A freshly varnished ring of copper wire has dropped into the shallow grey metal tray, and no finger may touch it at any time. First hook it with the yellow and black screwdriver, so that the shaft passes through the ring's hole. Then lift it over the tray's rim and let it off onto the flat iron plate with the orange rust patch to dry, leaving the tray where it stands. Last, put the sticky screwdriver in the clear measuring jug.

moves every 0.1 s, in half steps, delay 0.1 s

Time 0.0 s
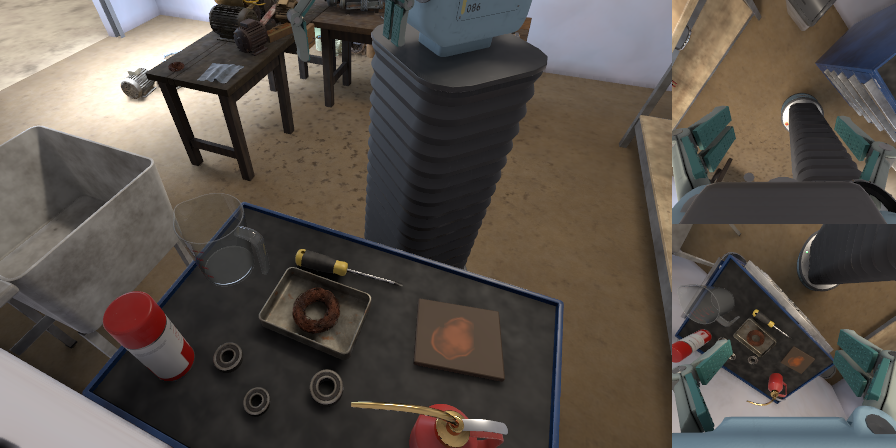C548 R501549377500600500593500536120e473492430 L666566368500600500407500464120e644519423

hold
R497500499
R493506495499496498500
R481516485496488497500
R468528474495480498500
R458540463494474497500
R452556455493470495500
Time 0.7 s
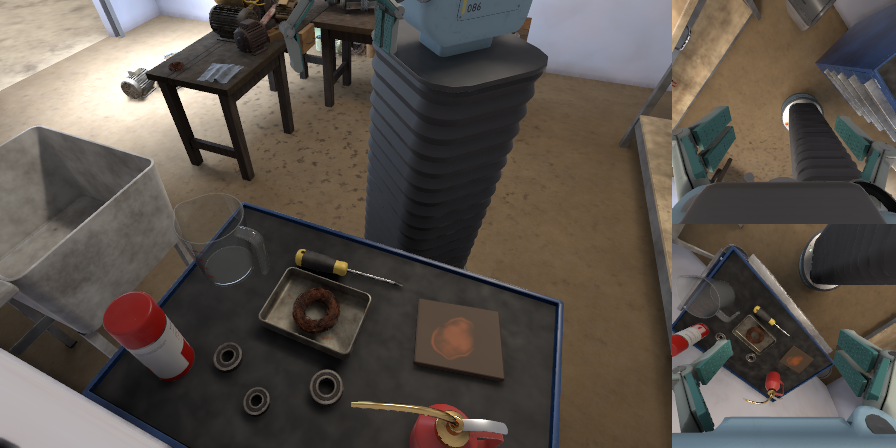C548 R496553373502600498589499546120e466501427 L666566368500600500407500464120e644520423

R446574449491464496500
R448592444487462498500
R455606444488462499500
R467618450489462501500
R481632456492462502500e492648468
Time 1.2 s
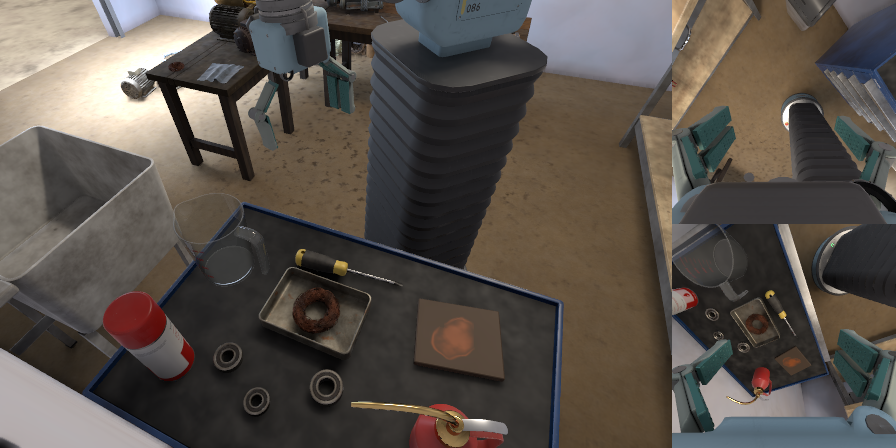C548 R483576360510599492569499572120e454534418 L665566368500600500407500464120e644520423

R498636462495464503500e508644473
R510632472496466502500e524634476
R524626481497468504500
R533616490499472503500
R538596496499476503500
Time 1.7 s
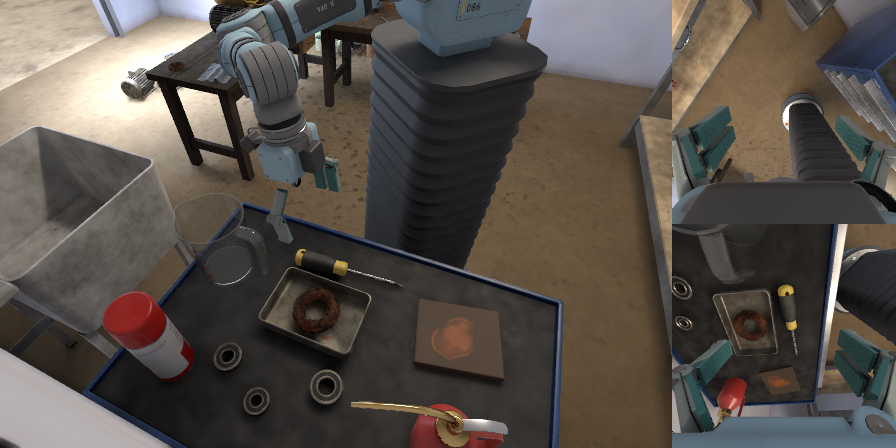C548 R485610352513599493543500590120e461569412 L666566368500600500407500464120e644520423

R536574499499480503500
R529554503501484502500
R520532503
hold
hold
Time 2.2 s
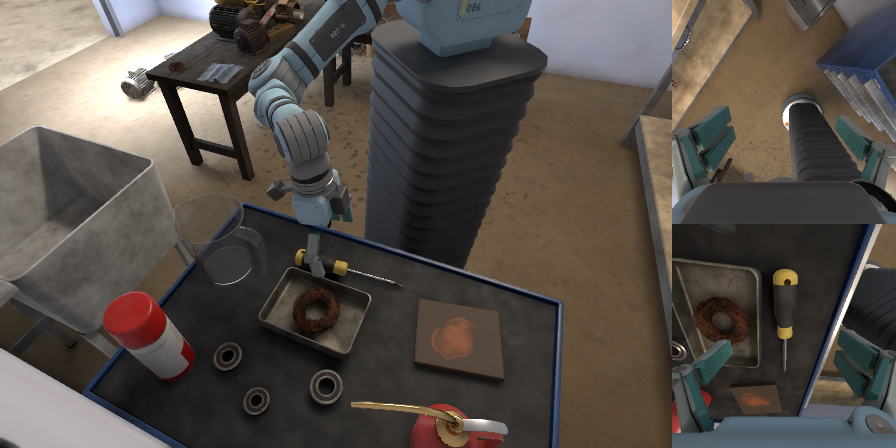C548 R492626352514599496530500595120e468580411 L666566368500600500407500464120e644520423

R498500501500498500500
hold
R500500500500500500460
R502498499500500500460
R500498500500500500460
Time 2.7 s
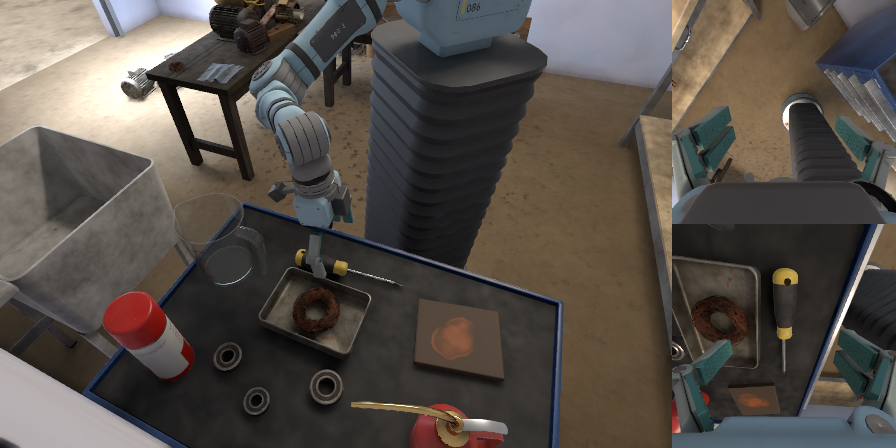C548 R492626352513599496530500595118e468580411 L666566368500600500407500464120e644520423

R500500500500500500460
R500500500500500500460
R501500502500500500469
hold
hold
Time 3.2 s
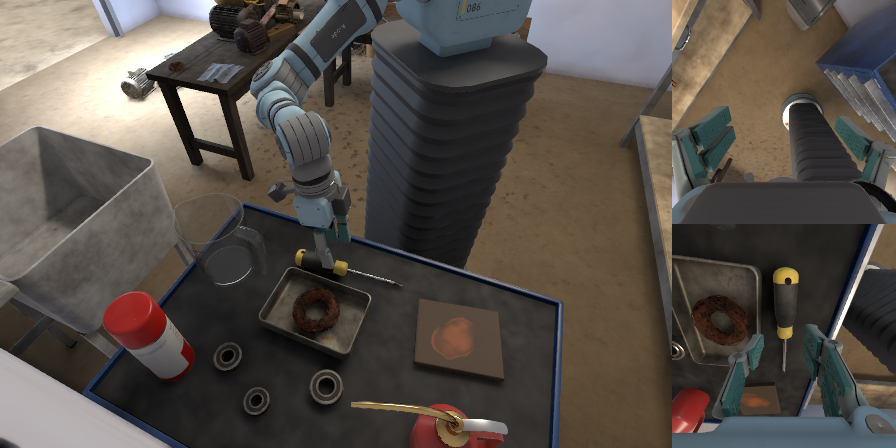C548 R492626352514599496530500596044e468580411 L666566368500600500407500464120e644520423

hold
R504516503
R505532506
R507540505
R506542503
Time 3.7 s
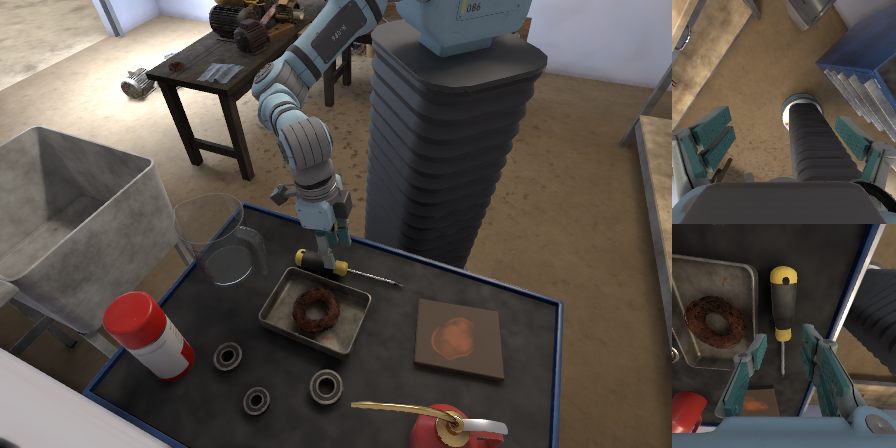C548 R493630352514599496530500596044e469583412 L666566368500600500407500464120e644520423

R507536501
R504528500
R504520500
R502514499
R502510499
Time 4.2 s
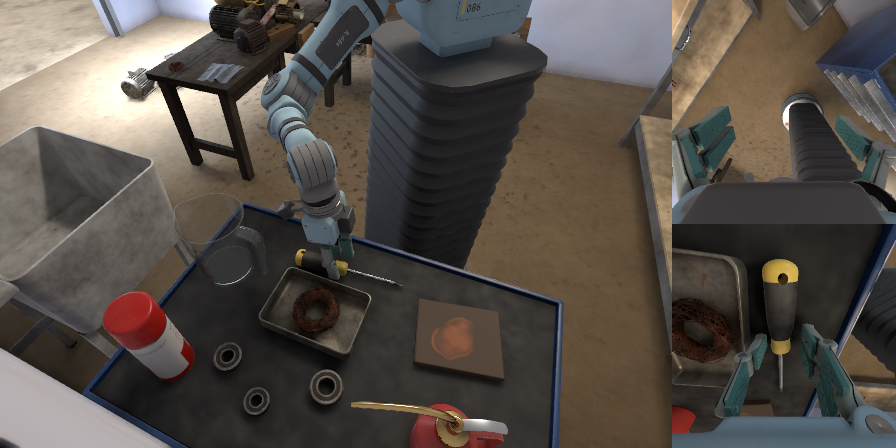C548 R494638352514599496530499596044e472587413 L666566368500600500407500464120e644520423

R500508500
hold
hold
R501500502500500500460
R501500502500500500460
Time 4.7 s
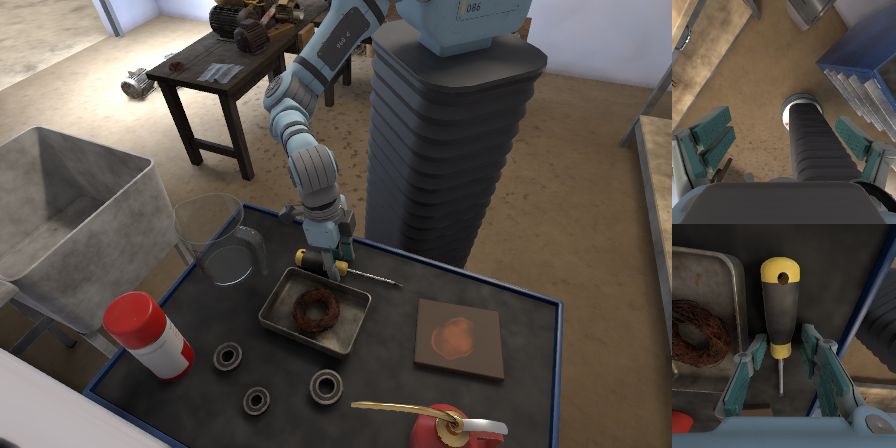C548 R494640352514599496530500596044e473588413 L666566368500600500407500464120e644520423

R500500500500500500460
R500498500498500501464
hold
R500500500500500500500
R500500500
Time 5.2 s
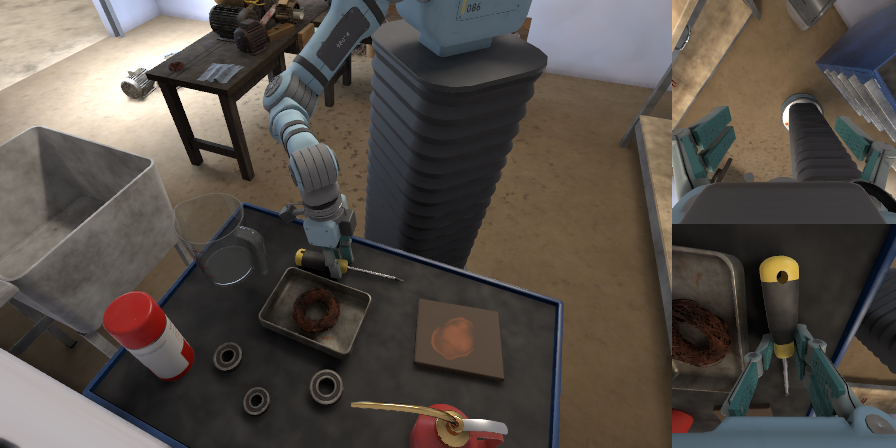C548 R494640352513599496530500596026e473588413 L666566368500600500407500464120e644520423

hold
hold
R500478500
R502458499500504500500
R511450490500520496500
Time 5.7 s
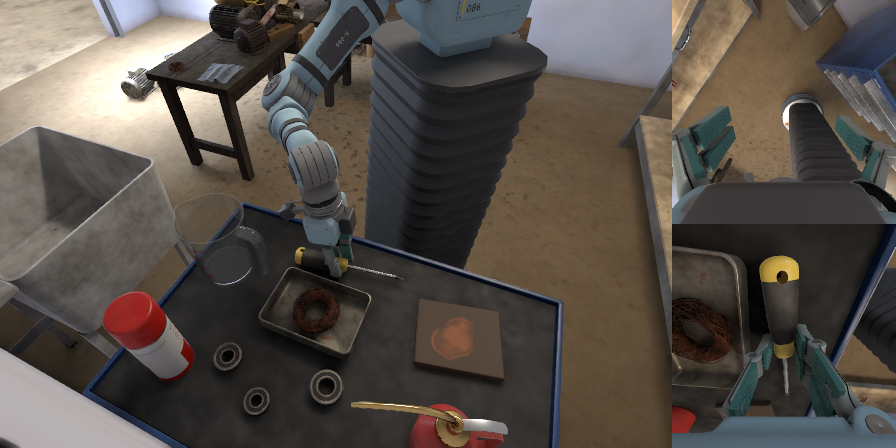C548 R494635352513599495531500595026e471586413 L666566368500600500407500464120e644520423

R521450480499538489500
R525460471497554486500
R528472467498562483500
R525480466499566480500
R524484467499566480500
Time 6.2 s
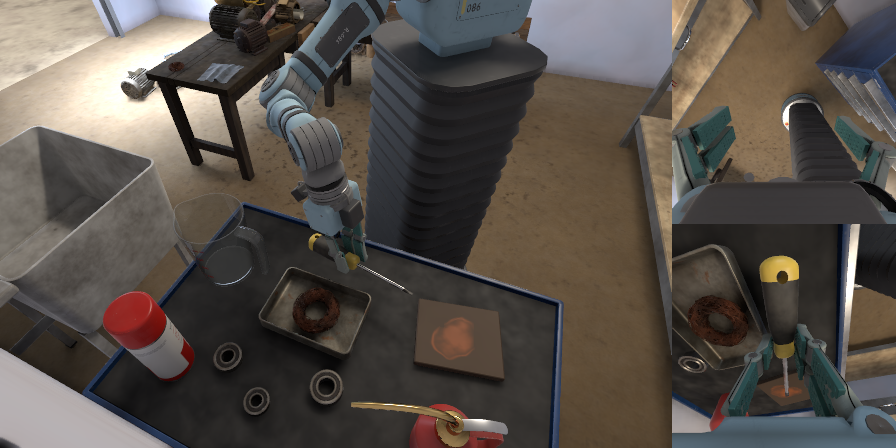C548 R501626345521597486571495570026e472584409 L666566368500600500407500464120e644520423

R520486469500566482500
R518484470501566481500
R517484473502566478500
R516486474502566478500
R514488475502564478500
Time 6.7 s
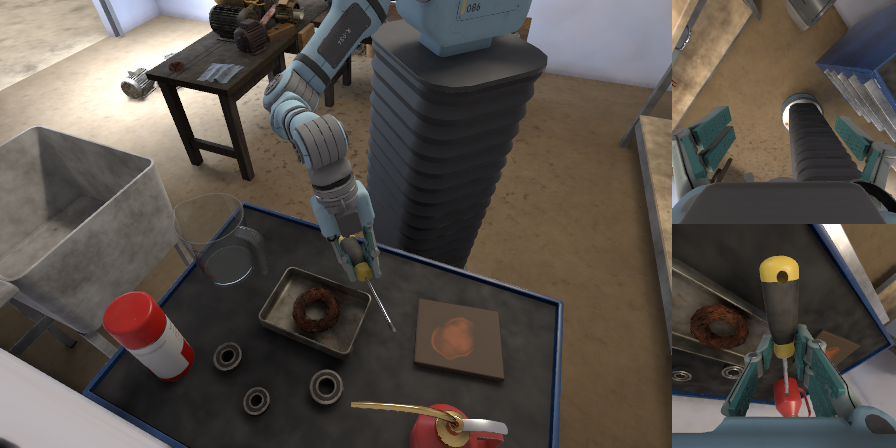C548 R505622337525593474596479518026e474585408 L666566368500600500407500464120e644520423

R514488475504566478500
R513488477504564478500
R510488477504566478500
R509490477503564476500
R509490479505564475500
